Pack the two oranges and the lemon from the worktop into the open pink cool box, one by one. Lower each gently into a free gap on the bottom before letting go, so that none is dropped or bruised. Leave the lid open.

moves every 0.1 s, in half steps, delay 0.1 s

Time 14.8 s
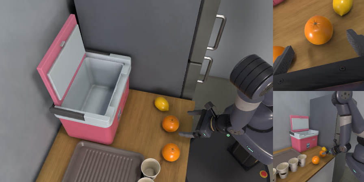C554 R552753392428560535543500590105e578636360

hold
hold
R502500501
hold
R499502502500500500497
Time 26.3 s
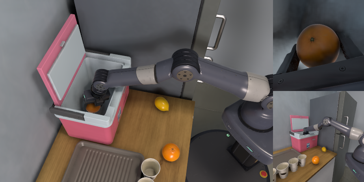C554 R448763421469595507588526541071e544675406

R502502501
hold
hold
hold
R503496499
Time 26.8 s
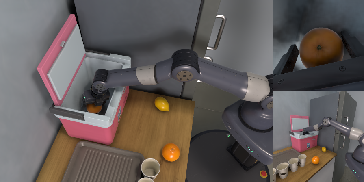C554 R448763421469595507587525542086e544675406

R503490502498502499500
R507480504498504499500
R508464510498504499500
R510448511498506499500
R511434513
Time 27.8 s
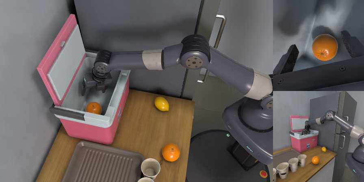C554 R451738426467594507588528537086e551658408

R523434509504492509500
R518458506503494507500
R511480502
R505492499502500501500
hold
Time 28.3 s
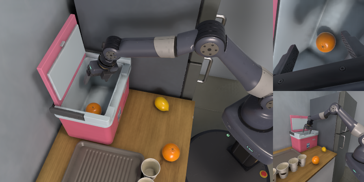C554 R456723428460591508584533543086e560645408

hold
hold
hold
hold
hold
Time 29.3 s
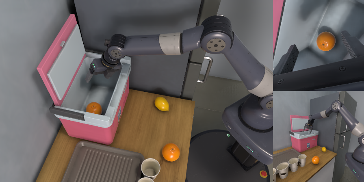C554 R459718428454588510579536549086e566639407

R564444501516482524500
R577460499515482525500
R586476496515484525500
R593500493516488524500
R593522488515490521500
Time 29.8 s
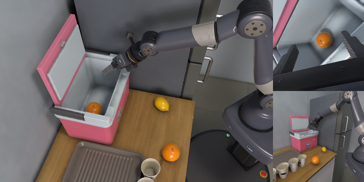C554 R477706428433574513560543567086e589621404

R588544490516494516500
R582558491516500512500
R579566489516504508500
R575568491518506501500
R572572492518510497500
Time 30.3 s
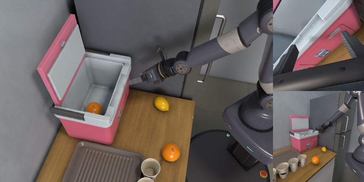C554 R501718424423561520551540576086e599616402

R574576489519510495500
R574576489519512492500
R573576487520512491500
R571574486519512488500
R573572487520514486500
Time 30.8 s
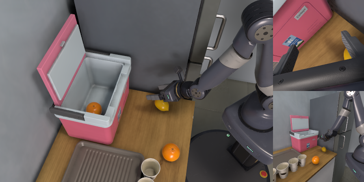C554 R521738421429559538560523576086e587622397

R572570489521514485500
R565564488520512486500
R550550490513508489500
R531532495509506493500
R517516499
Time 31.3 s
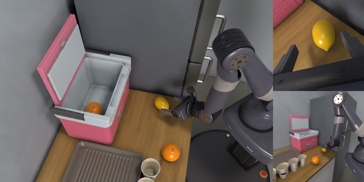C554 R538755417441559555570502572086e569635384

hold
hold
hold
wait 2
R499500502
hold
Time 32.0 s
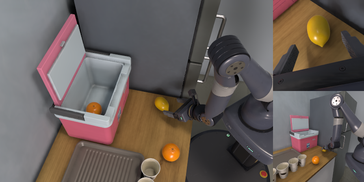C554 R540757417443559557571500571086e567638382

hold
R500500500
hold
R499500502500500500497
R494506506
R486516515500500500497
R473528526
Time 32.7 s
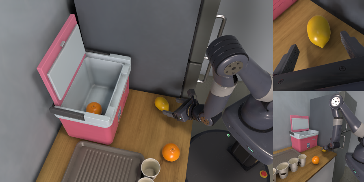C554 R539758418443559557571500571081e566639382

R465538535500500500497
R464538537
R469534533500500500497
R478522522
R487512513
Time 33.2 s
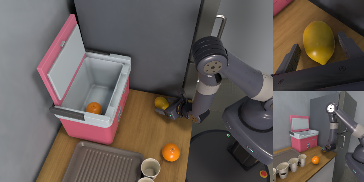C554 R531767426443559557571500570075e557648392

hold
hold
R500500500500500500497
hold
R502498501500500500497
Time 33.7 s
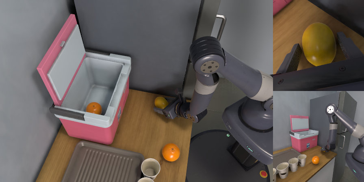C554 R529769428443559557571500571072e556649394

R502498501
R502498501500500500497
hold
R500500500500500500497
R500500500
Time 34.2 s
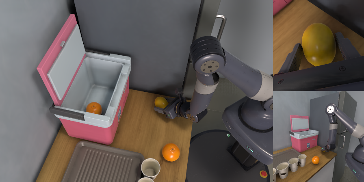C554 R529769428443559557571500571066e556649394

R502500501500500500497
hold
R500498500500500500497
hold
R500498500499500502497
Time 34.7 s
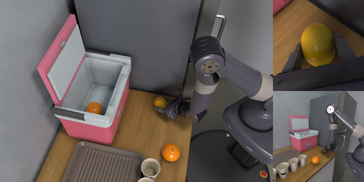C554 R529769428443559557571499571058e556649394

hold
R503500499500500500497
R503500499500500500497
R502498501500500500497
R502498501500500500497
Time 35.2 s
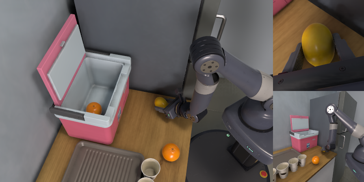C554 R529769428443559557571500571055e556649394

R500498500500500500497
hold
R497492501499498502497
R495482501498498503500
R487464502494496506500
R480444502489492507500
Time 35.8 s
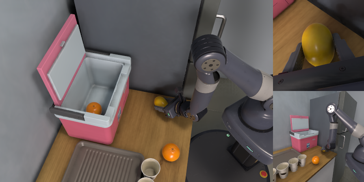C554 R528767428442559556570501571055e557648395

R470422503485490510500
R465408505482488510497
R460402504481488512500
R459402506483488513500
R457404505482488510500
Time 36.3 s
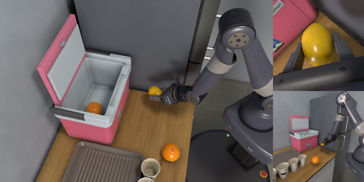C554 R521749429433561543564516576055e578628402

R456402504482490510500
R453404505483492509500
R449408504484492504500
R442414507484494500500
R439426505486496496500
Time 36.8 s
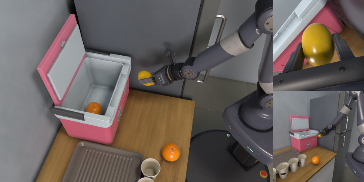C554 R507721430424560526554535577055e600616403

R447450503490500494500
R460472504492504493500
R466482506495504492500
R467484504497504493500
R466486506496504495500
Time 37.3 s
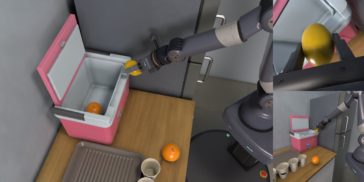C554 R495709432428566520556539573055e600616403

R451492508494506490500
R428500511494512483500
R431506510495512481500
R454508507497510486500
R478504506500506493500
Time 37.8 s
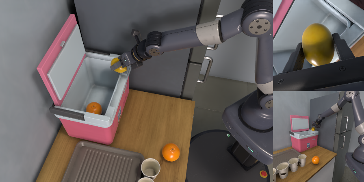C554 R479708435439576522566534566055e588622405

R493500500
R501498498
hold
hold
hold
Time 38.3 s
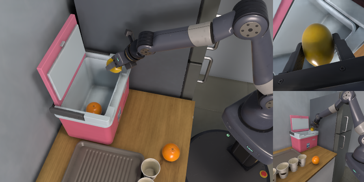C554 R476709435442578523569532565055e584624405

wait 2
R503496499
hold
R503498499
hold
R499500502
R485504505499504497500
R469516509498510492500
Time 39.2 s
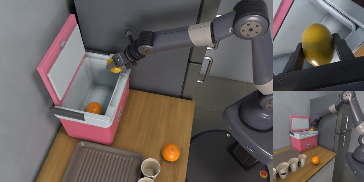C554 R476709436442578523569532565055e584624405

R452540511498516487500
R441560514497520482500
R442572519497524477500
R448574520498526476500
R454574515501524475500
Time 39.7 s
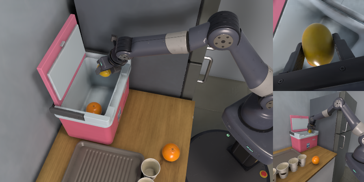C554 R464719439455585528580525554055e565639407

R462576510502520478500
R479586504503520483500
R493592500505518487500
R505590496505516491500
R511582497505514496500
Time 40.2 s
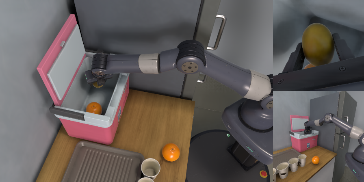C554 R455742442481591536593506535055e546669408

R514564499504510498500
R512546500504506498500
R509526501503504499500
R504510500
hold
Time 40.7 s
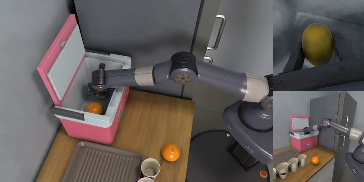C554 R457761441489590541597500526055e543679406

hold
hold
R502498501
R502502501
R502504501
R501506503502500501500
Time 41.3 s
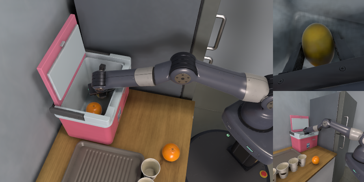C554 R457762442489590541597500526055e543679407

R501506503
R502506501
R503504499
R503498499
hold
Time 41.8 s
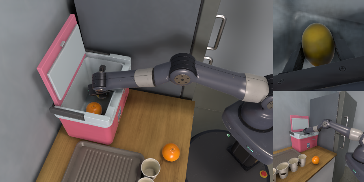C554 R457764442488590542597501526055e543680407

hold
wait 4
R503502502500500500515
hold
hold
hold
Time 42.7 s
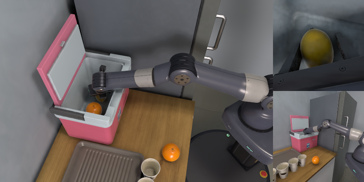C554 R457764442489590542597500526069e543681407

R501496498
R501488498500502500500
R502478497
R502460497499500502500
R500444493498500503500
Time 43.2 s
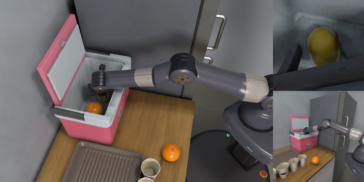C554 R457761442489590542597500525070e543680406

R499430490497500505500
R497420486498498508500
R496412484498496511500
R497408477500494512500
R501402470506492510500
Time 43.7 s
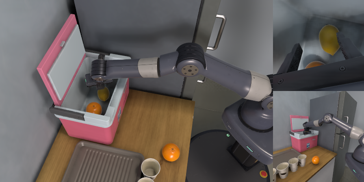C554 R456741438482590540596508527070e547667405

R507398465512490507500
R517402459513488505500
R531408451508488502535
R551426446493488500500
R564444443479486497500
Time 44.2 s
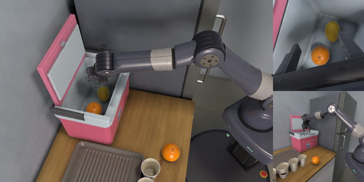C554 R460715427473586544592510537079e557648398

R566470448471488494500
R560488454468492495500
R545500468474496494500
R530502481481498496500
R515504490
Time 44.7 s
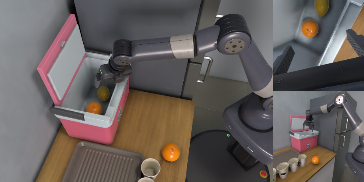C554 R474710415473594520589517541105e571632398

hold
hold
hold
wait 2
R505498499501496503500
R509496496502492508500
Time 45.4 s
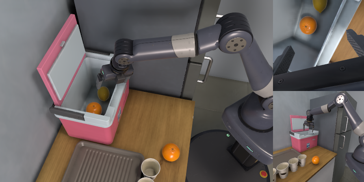C554 R475710414473595518590517541105e573631399

R517496491504486516500
R522496487507480523500
R525498482507478527500
R526500480507476527500
R527504481507476527500
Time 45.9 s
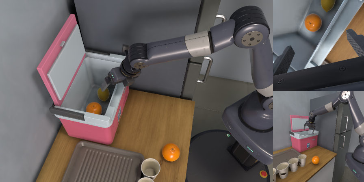C554 R479710411456588517579529554105e583624397

R530510481505476526500
R535514477505474526500
R539518474505472526500
R543526470506472525500
R549530469510474522500
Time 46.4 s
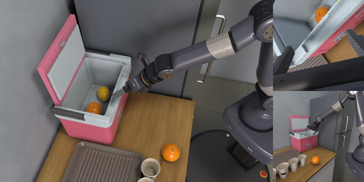C554 R488713404432573508554542573105e594618397

R560538461512472519500
R569544455514470515500
R575552452516470512500
R580554452520472510500
R580556452519474507500
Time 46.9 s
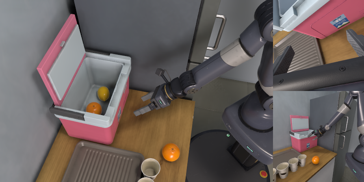C554 R502723395421561497527540588105e597617395

R581556450520474505500
R582558453521474503500
R582556453520474502500
R580556452520474502500
R583556451521474503500
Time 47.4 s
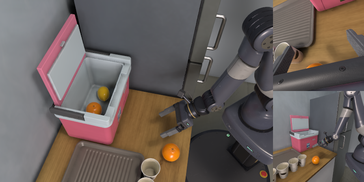C554 R525738381420559489502522598105e588622389

R582554453521474503500
R575548456519476504500
R559538468514480504500
R538526479509486501500
R518512490504492500500
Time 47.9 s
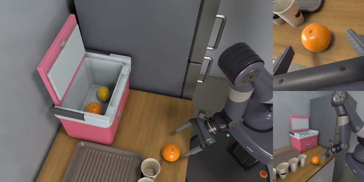C554 R546752369422559481479503598105e571637370

hold
hold
hold
hold
hold
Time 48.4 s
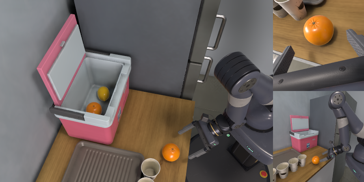C554 R549755367423560479474500597105e570640367

R499500502
hold
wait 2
R492508498500500500497
R480516495
R464530490
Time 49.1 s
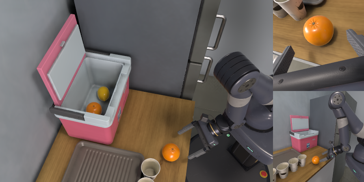C554 R548756366422560479474500597105e569640367

R453540486
R449542484
R456534488500500500497
R469524493500500500497
R483514497500500500497
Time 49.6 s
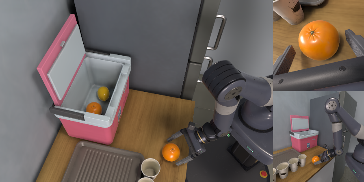C554 R537765363422560479474500597100e562648367

R494504499500500500497
R498500499500500500497
R500498500500500500497
R502498501500500500497
R501498503500500500497
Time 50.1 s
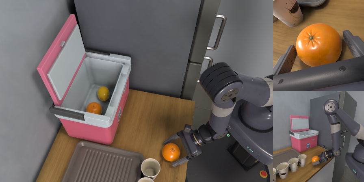C554 R534767362422560479474500597093e561650367

R501500503500500500497
R500500500500500500497
R500500500499500502497
R502498501499500502497
R502498501500500500497
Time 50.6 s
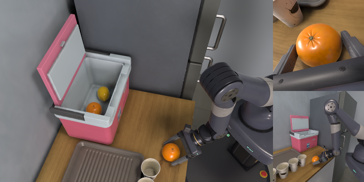C554 R534767362422559479474500597085e561650367

R502498501500500500497
R502500501500500500497
R501500503500500500497
R500500500500500500497
R500500500500500500497
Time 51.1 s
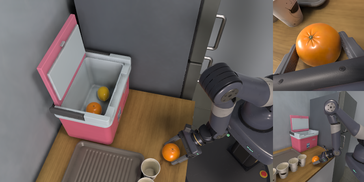C554 R534767362422559479474500597078e561650367

R502500501500500500497
R501498503500500500497
hold
R502498501500500500497
R500498500500500500497
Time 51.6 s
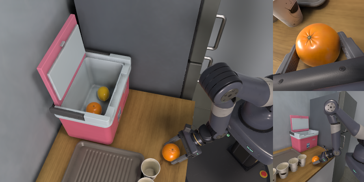C554 R534767362422559479474500597074e561650367

R500498500500500500497
R500498500500500500497
R502498501500500500497
R502498501499500502497
hold
R501500503500500500497
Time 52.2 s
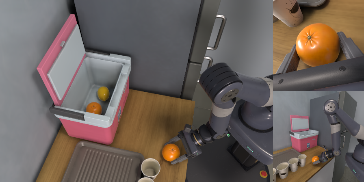C554 R534767362422559479474500597073e561650367

hold
hold
R502498501500500500524
hold
hold
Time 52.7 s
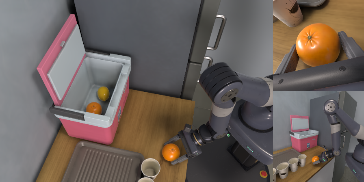C554 R534767362422559479474500597081e561650367

R500500500
hold
hold
R499498502
R495490501497502501500
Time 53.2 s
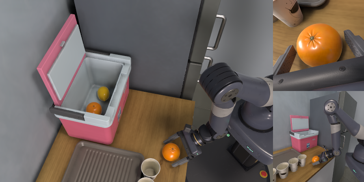C554 R534767362422559479474500597097e561650367

R490478501494504499500
R477460503489508498500
R466444506488510497500
R454428510485514498500
R448420518483516497500
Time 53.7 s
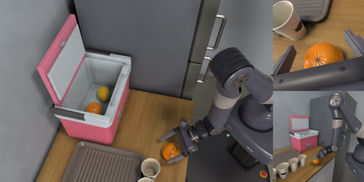C554 R528757363422559480481508598097e568640372

R442416523481518496500
R439418529483518497500
R436420534484520495500
R435422535484520495500
R433422539485522494500
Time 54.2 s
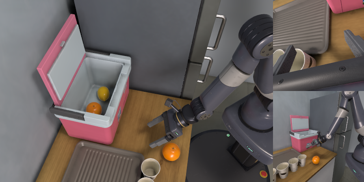C554 R511735370421559484499524597097e586623385

R431426541486522492500
R430428542486522492500
R429432544487522490500
R427436547488522486500
R426442549487524483500
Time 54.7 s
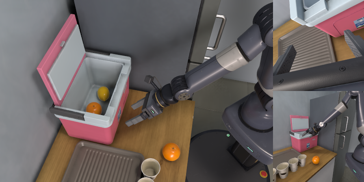C554 R492716382423564493521536591097e596618392

R425452551485524482500
R424462553485526479500
R428476550484524476500
R433490546484524476500
R438504542484524476500
